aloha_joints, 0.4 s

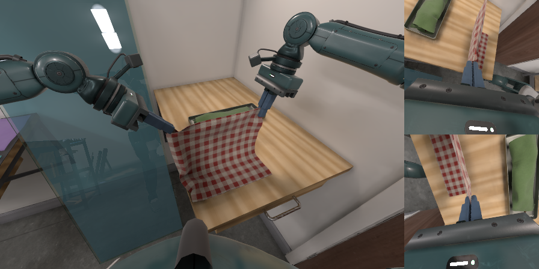R joints 102 42 -90 84 111 -94 -66, 504 -194 985, -9 22 -97, 94 33 -1, 2. L joints 105 56 -95 120 115 -49 -5, 414 69 1006, 13 -70 -70, -91 -37 20, 2. Torso joints 316. Base. Head -2 42. Camera 113 -3 1251, 74 -3 -67, -4 -100 0
[1.825, 0.975, -1.655, 2.087, 2.012, -0.853, -0.085, 0.02, 1.775, 0.739, -1.575, 1.459, 1.932, -1.633, -1.154, 0.02, 0.316, 0.000, 0.000, 0.000, -0.037, 0.731]

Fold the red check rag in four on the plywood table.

[1.760, 0.938, -1.630, 1.922, 2.059, -0.897, -0.227, 0.03, 1.748, 0.612, -1.578, 1.253, 1.905, -1.609, -1.243, 0.03, 0.316, 0.000, 0.000, 0.000, -0.037, 0.731]
